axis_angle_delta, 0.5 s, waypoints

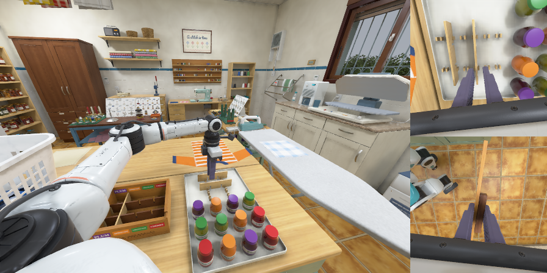R 339 -300 296, 0 -1 -100, 73 -69 0, 19. L 517 418 101, -1 0 -100, -46 -89 0, 20. Base. Head 46 25. Camera 135 66 540, 63 65 -42, 72 -70 0

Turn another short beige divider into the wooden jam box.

right position: 0.0 0.0 0.1; gripper: 0.0
left position: 2.7 -1.0 -0.3; rotation: 0.04 -0.10 -0.99 5.7
base: 0.0 0.0 0.0
head: -0.1 0.0
